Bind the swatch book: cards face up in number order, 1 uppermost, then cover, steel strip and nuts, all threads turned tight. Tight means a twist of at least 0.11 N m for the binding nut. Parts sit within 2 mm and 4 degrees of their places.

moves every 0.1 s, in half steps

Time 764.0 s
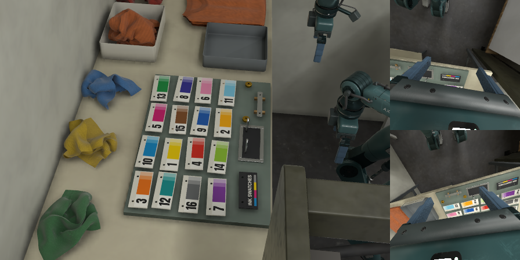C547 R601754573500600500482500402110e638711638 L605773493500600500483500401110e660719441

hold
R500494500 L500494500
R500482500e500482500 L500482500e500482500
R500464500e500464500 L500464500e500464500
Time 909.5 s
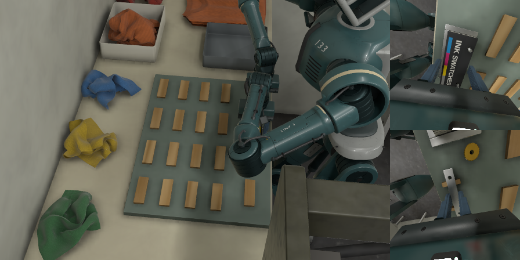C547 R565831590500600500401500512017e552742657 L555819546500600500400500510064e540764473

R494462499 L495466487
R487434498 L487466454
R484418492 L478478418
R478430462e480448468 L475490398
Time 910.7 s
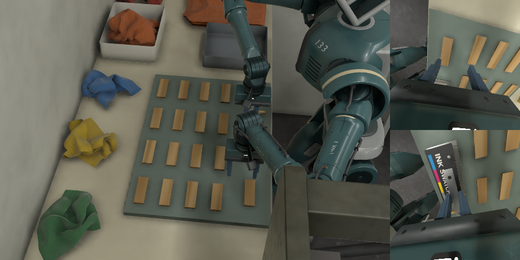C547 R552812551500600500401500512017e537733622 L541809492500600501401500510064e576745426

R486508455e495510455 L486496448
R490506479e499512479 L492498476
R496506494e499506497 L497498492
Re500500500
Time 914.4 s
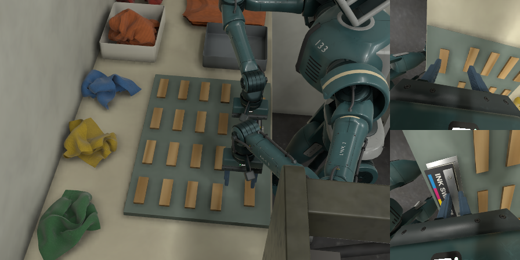C547 R550818545500600500401500512017e537737615 L539809485500600500401500510064e582743424

R503500499
R501502503
R499500502
R496500500
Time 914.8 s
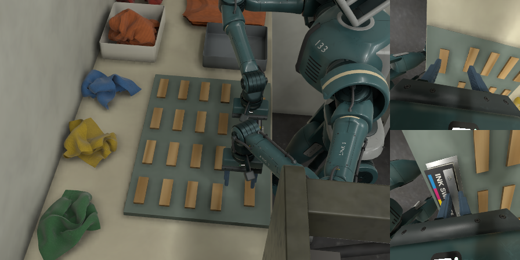C547 R550818545500600501401500512017e537737615 L539809485500600500401500510064e582743424

R498502499
R500504500
hold
hold
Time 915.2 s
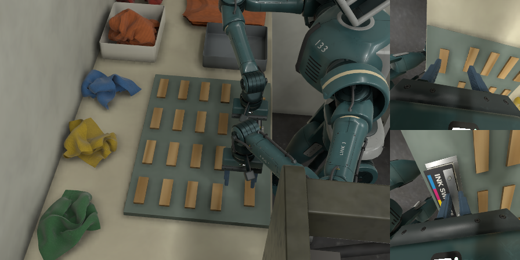C547 R550819545500600501401500512017e537737615 L539809485500600500401500510064e582743424

R502502501
R501502503
R501502503498500499500
R498502499
R499502497
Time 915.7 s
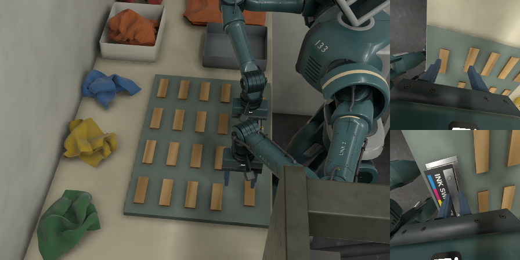C547 R550819545500600500401500512017e537737616 L539809485500600500401500510064e582743424

R503502499
hold
R499502502
R497502501
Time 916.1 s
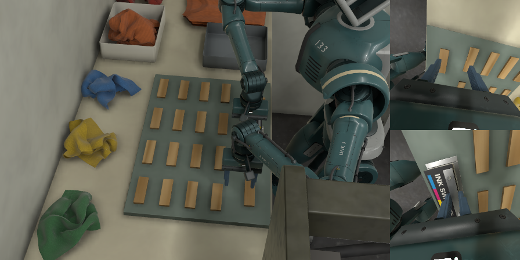C547 R550819545500600500401500512017e537737615 L539809485500600500401500510064e582743424

R501500498
R502502496
R501504498
R500504500
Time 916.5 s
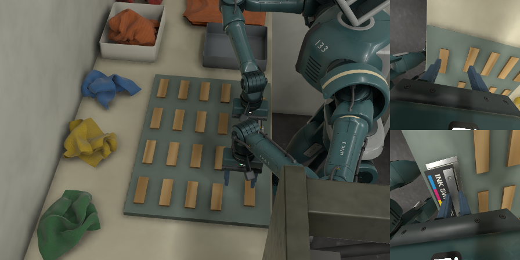C547 R550819545500600500401500512017e537738615 L539809485500600500401500510064e582743424

hold
hold
R500500500500500500510
R500500500500500500507
hold
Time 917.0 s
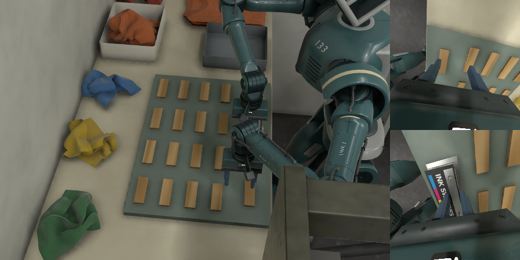C547 R550819545500600500401500512024e537738615 L539809485500600500401500510064e582743424

hold
R499494502
R501482503
R502474519500498500512
R504476551
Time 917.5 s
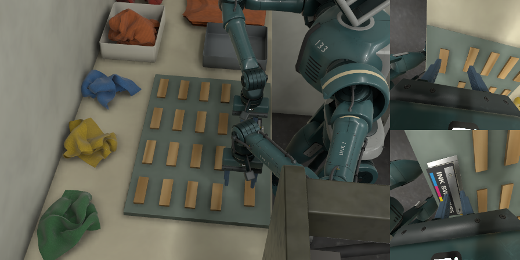C547 R550815547500600500401500512026e537736617 L539809485500600500401500510064e582743424

R506486579500500500500
R506494590
R506510586
R506534572
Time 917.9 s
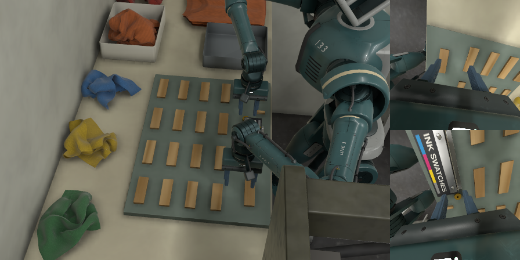C547 R551814564500600500401500511036e540733635 L539809485500600500401500510064e582743424

R504548551
R502544528
R500530509
hold
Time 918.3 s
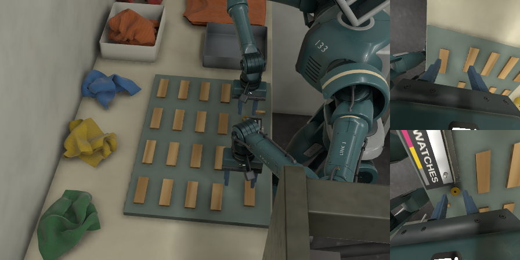C547 R552823572500600500401500511036e543738641 L539809485500600500401500510064e582743424

hold
hold
R500518500e497504492
R500534500
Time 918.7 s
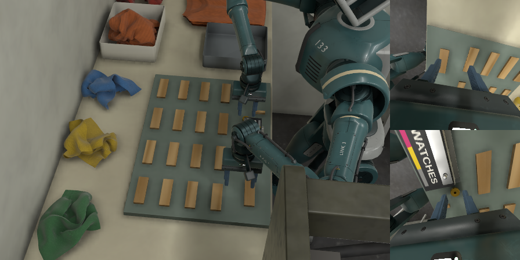C547 R552825571500600500401500511036e542738640 L539809485500600500401500510064e582743424

R500540500
R500534500
R500522500
hold
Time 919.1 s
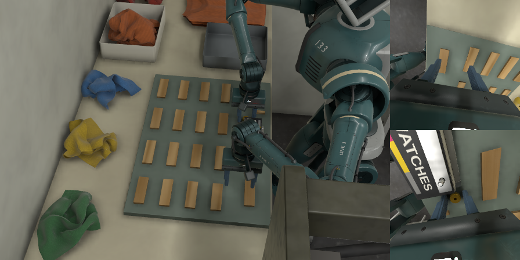C547 R552832571500600500401500511036e542743639 L539809485500600500401500510064e582743424

hold
R500500500500500500483
hold
hold
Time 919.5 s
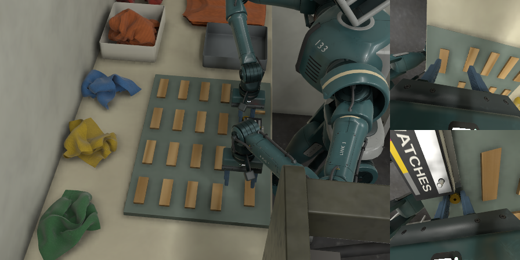C547 R552832571500600500401500511024e542743639 L539809485500600500401500510064e582743424

hold
R500496500
R500480500
R500458500
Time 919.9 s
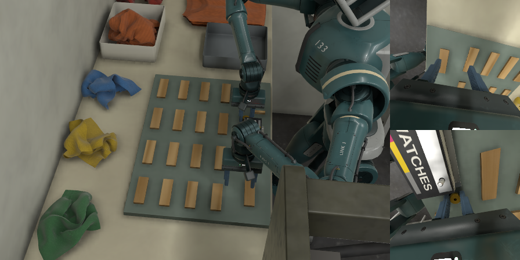C547 R552830571500600500401500511024e542742639 L539809485500600500401500510064e582743424

R500428500
R500408491
R497422461
R494448426e477472433
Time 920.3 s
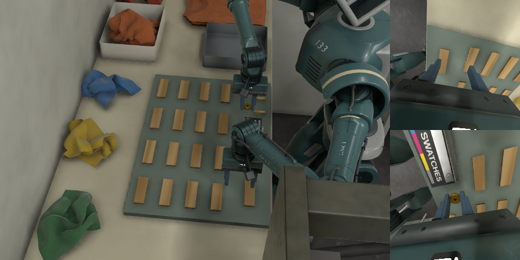C547 R551814568500600500401500512024e542732639 L539808485500600500401499510064e582743424

R491476402e472488403 L500502500
R489494392
R490502390
R491504397499500502500
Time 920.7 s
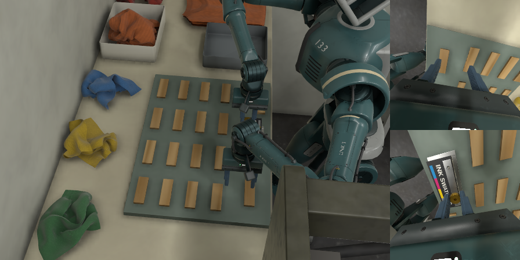C547 R550811546500600500401500512024e537732617 L539809485500600500401500510064e581743424

R493506420
R495508446
R497508474
R499508493
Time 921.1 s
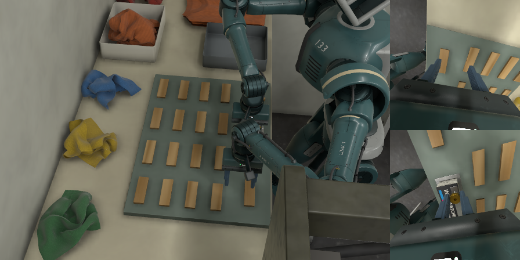C547 R549812533500600500401500512024e537735605 L539809485500600500401500510064e581743424

hold
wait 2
R500500500
R501502498
R501504498
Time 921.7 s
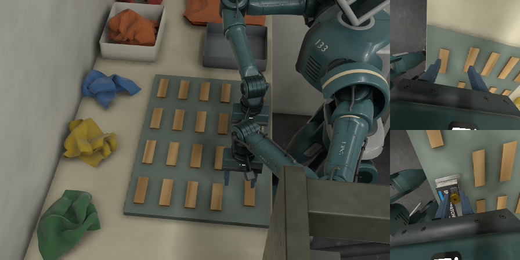C547 R549813533500600500401500512024e537736605 L539809485500600500401500510064e582743424

R500508500
R500512500
R500512500
R500512500
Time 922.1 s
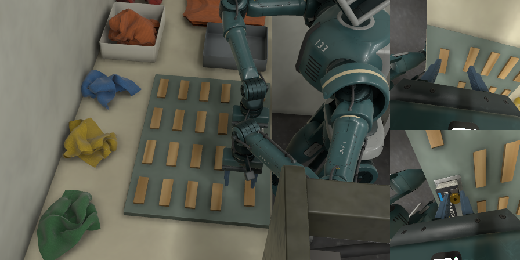C547 R549815533500600500401500512024e537737604 L539809485500600500401500510064e582743424

R500512500
hold
R500500500
hold
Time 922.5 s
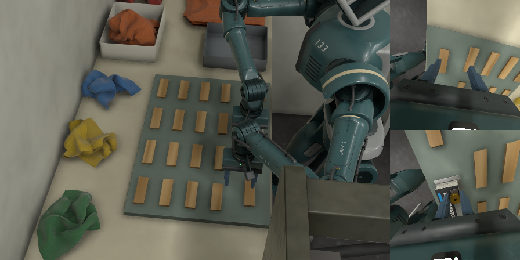C547 R549816533500600500401500512024e537737604 L539809485500600500401500510064e582743424

hold
hold
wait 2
R500500500500548500500
R500500500502596501500
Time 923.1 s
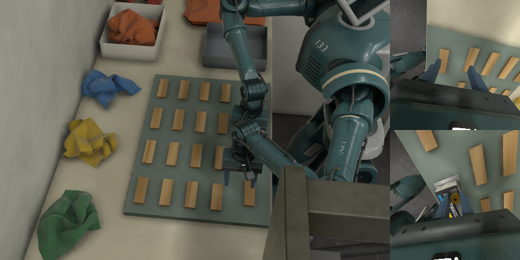C547 R549816533500600500406500534024e537737605 L539809485500600500401500510064e582743424

R500500500502614501500
R502500501499616502500
R503500499499616502500
R503500499500616500500
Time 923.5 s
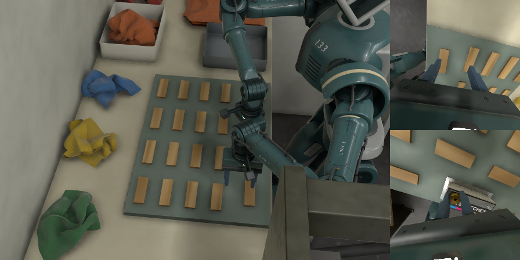C547 R549816533499600500464500593024e537739605 L539809485500600500401500510064e582743424

R503502499500616500500
R501502498500616500500
R502502496500616500500
R502502496500616500500
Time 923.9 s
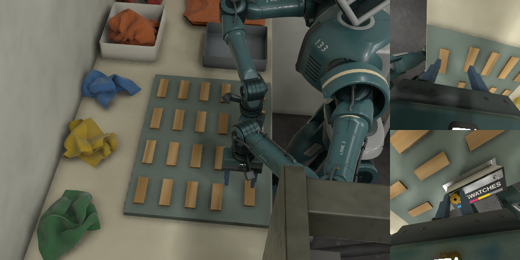C547 R549816534500600500547500588024e537741606 L539809485500600500401500510064e582743424

R502502496499618502500e501508498
R503502495499610502500
R503502495499568502500
hold
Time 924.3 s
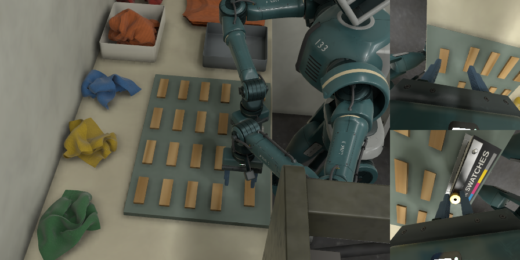C547 R549816534500600501590500544024e537743606 L539809485500600500401500510064e582743424

R501502494498504499500
hold
hold
R500500500500500500500
hold
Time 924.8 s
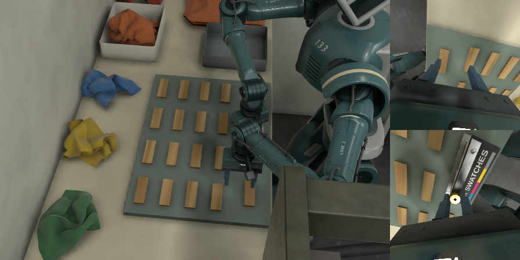C547 R549816534500600501591500542024e537743606 L539809485500600500401500510064e582743424

hold
hold
R500500500500500500500
hold
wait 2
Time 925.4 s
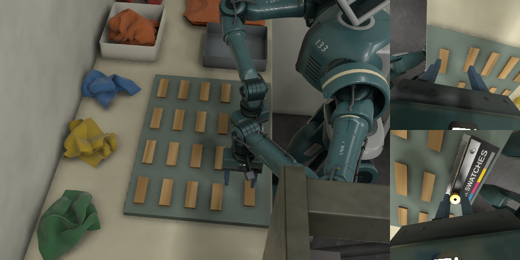C547 R549816534500600501591500542024e537743607 L539809485500600500401500510064e582743424

R501500498500500500510
R501500498500500500508
R500500500
R498500499498466499500
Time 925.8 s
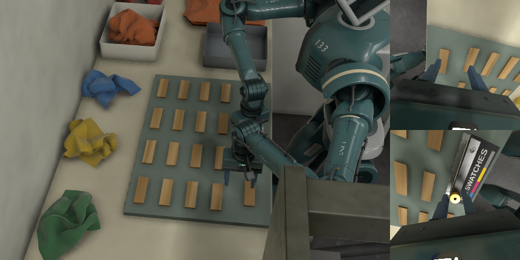C547 R549816534500600501591500542032e537743606 L539809485500600500401500510064e582743424

R500500496498418499500
R500500496500388500500
R500500496501380498500
R500500500501380498500
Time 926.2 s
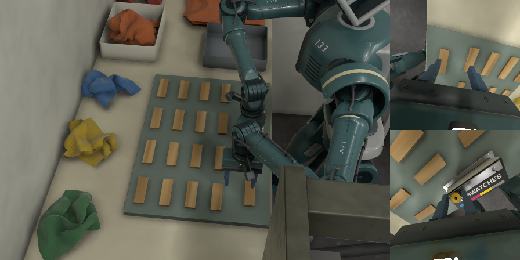C547 R549816533500600500541500591032e537742606 L539809485500600500401500510064e582743424

R500500500498380499500
R500500500498378499500
R500500500500378500500
R500500500501380498500
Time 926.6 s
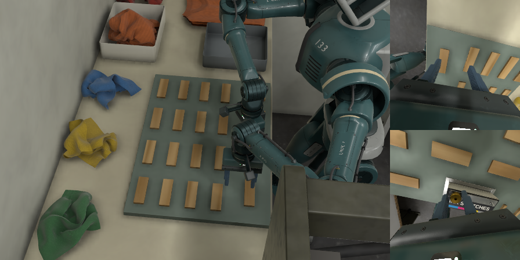C547 R549816533499600500455500589032e537740605 L539809485500600500401500510064e582743424

R500500500501380498500e500488496
R500500500500380500500
R500500500500380500500
R500500500501380498500
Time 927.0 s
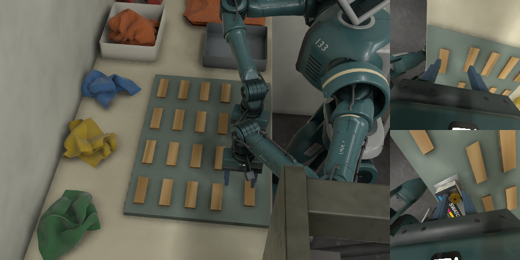C547 R549816533499600500402499522032e537738604 L539809485500600500401500510064e581743424

R500500500499380497500
R500500500499380497500
R499500502500380500500
R500500500500380500500
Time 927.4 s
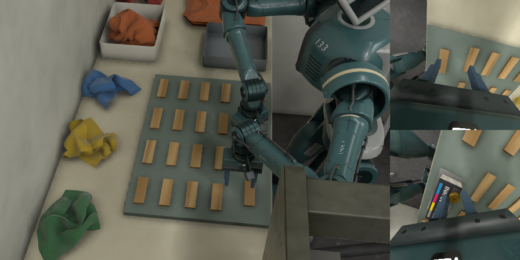C547 R549816533500600500421500439032e537737604 L539809485500600500401500510064e581743424

R500500500501380498500
R500500500501378498500
R500500500499380497500
R500500500499380497500
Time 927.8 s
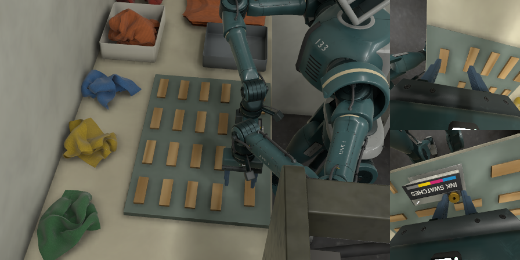C547 R549816533500600500498500400032e537736604 L539809485500600500401500510064e581743424

R498500499500380500500
R500500500500380500500
R500500500500380500500
R500500500501380498500
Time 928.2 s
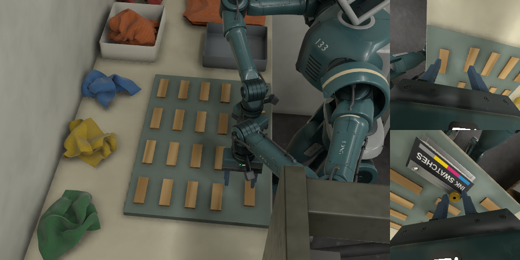C547 R549816533500600500576500435032e537735604 L539809485500600500401500510064e581743424

R500500500501380498488e501490494
R500500500500410500500
R500500500500456500500
hold
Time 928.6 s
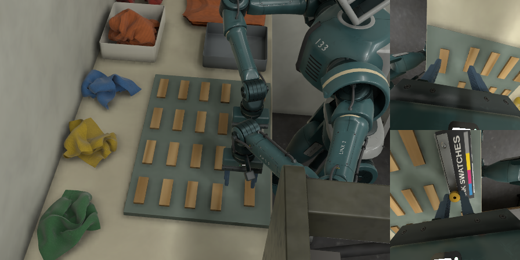C547 R549816533499600500600501492024e537734603 L539809485500600500401499510064e581743424

hold
R499500502500532500500
R499500502500578500500
R500500500500610500500
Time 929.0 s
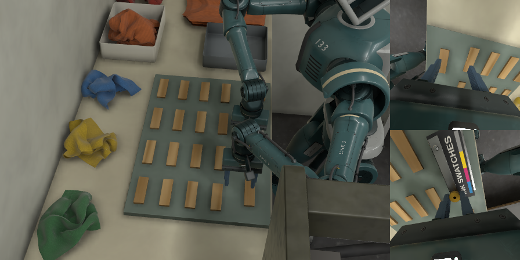C547 R549816533500600500594500467024e537734603 L539809485500600500401500510064e581743424

R500500500500618500500
R500500500499618502500
R503500499499618502500
R503500499499618502500
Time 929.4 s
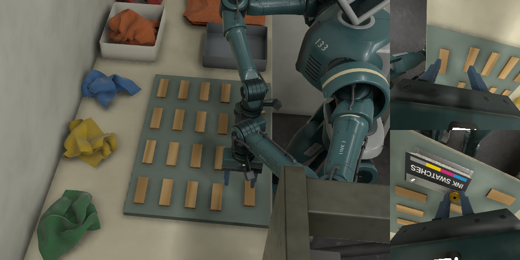C547 R549816533499600500536501407024e537735604 L539809485500600500401500510064e581743424

R501500498500618500500e498502499
R501502498500618500500
R502502496499620502500
R502500496499620502500
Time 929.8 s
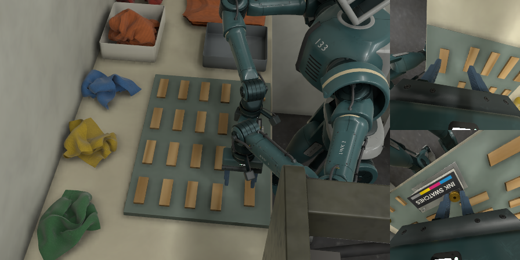C547 R549816534500600501451501413024e537736604 L539809485500600500401500510064e581743424

R502500496499618502500
R503500495499618502500
R501500494497618501500
R501502494496620503500e500504500
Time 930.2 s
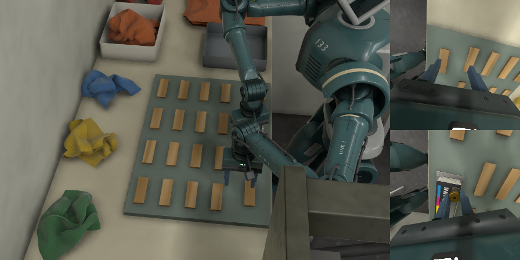C547 R549816534500600501402501481024e537738605 L539809485500600500401500510064e581743424

R500502496498620504500
R498502495499618502500
R498500495499618502500
R498502495498620504500
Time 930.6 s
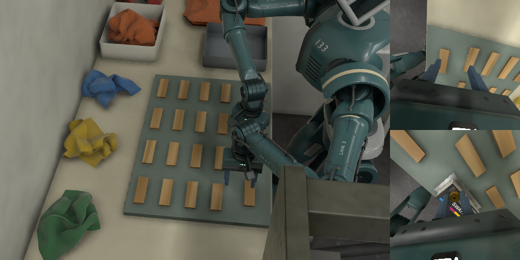C547 R549816534500600501423500564024e537739605 L539809485499600500401499510064e582743424

R497502496498618504500
R497500496499618502500
R496500496499618502500
R497500496501620503500e500504500
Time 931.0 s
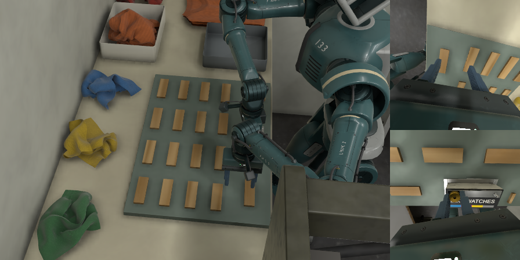C547 R550816534500600500499500600024e537741606 L539809485500600500401500510064e582743424

R496500498501620503500
R496500498501618503500
R496500498499618502500
R498500499499590502500
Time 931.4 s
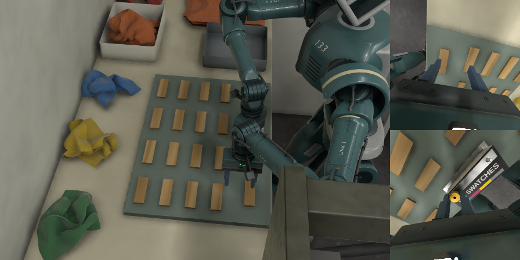C547 R549816533500600500576500565024e537743606 L539809485500600500401500510064e582743424

R498500499500542500500
R498500499500510500500
hold
R498500499500500500510
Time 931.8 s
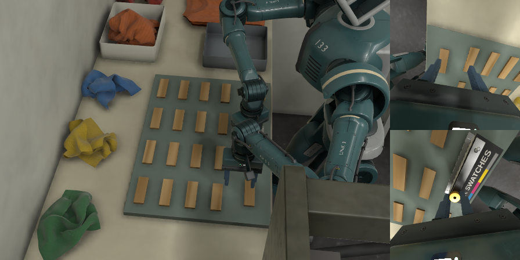C547 R549816533500600500587500549024e537744606 L539809485500600500401500510064e582743424

R498500499500500500508
hold
hold
hold
R500500500500470500500
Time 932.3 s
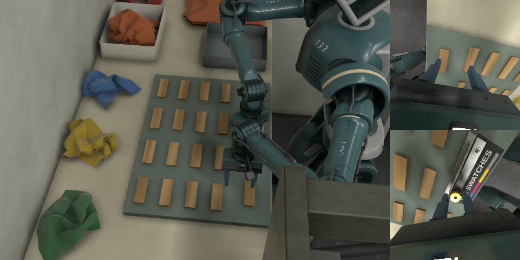C547 R549816533500600500587500549032e537744606 L539809485500600500401500510064e582743424

R500500500500422500500
R502500501500390500500
R502500501500380500500e499484497
R500500500501380498500
